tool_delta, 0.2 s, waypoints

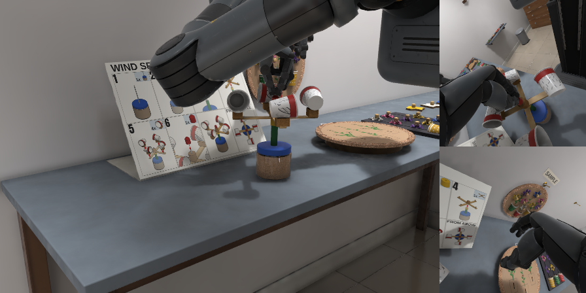R 212 79 1169, 1 100 1, -11 -1 99, 64, tips 16 7 124, 27 87 125, 6 87 125, -13 40 66. L 127 148 970, 0 100 1, -99 0 -14, 0, tips 17 -40 124, 24 -52 125, 6 -52 124, -13 -40 66. Base. Camera 360, 0 28 96, 100 1 0

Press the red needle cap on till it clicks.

R500500500500500500501t500500500i500500500m500500500r500500500 L500500500500500500501t502483494i499509496m500506497r500500497
